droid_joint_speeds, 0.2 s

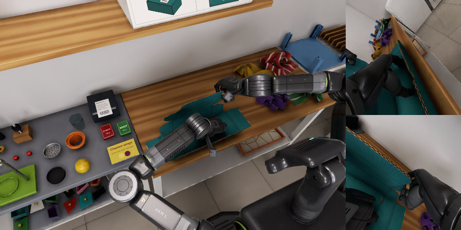R joints 142 28 -103 103 83 -74 74, 555 -59 142, 11 1 -99, 99 5 11, 0, tips 19 40 105, 21 56 107, 7 45 62, -10 43 56, -22 41 51. L joints 108 38 -81 114 92 -57 -17, 477 15 18, 28 -3 -96, 0 100 -3, 81, tips 14 2 124, 24 -94 125, 6 -94 125, -10 -40 65, -21 -39 58. Torso joints 133. Base. Camera 96 376 833, 54 -25 -81, -40 -92 1

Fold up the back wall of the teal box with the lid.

[0.05, 0.03, 0.02, 0.18, -0.04, -0.08, 0.14, 1.00, 0.000, 0.000, 0.000, 0.001, -0.006, -0.002, 0.000, 0.000, 0.000, 0.000, 0.000, 0.000, 0.000, 0.000, 0.000, 0.00, 0.00, 0.00, 0.00, 0.00, 0.00, 0.00, 0.19, 0.000, 0.000, 0.000, 0.000, 0.000, 0.000, 0.000, 0.000, 0.000, 0.000, 0.000, 0.000, 0.000, 0.000, 0.000, 0.000, 0.000, 0.000, 0.00]
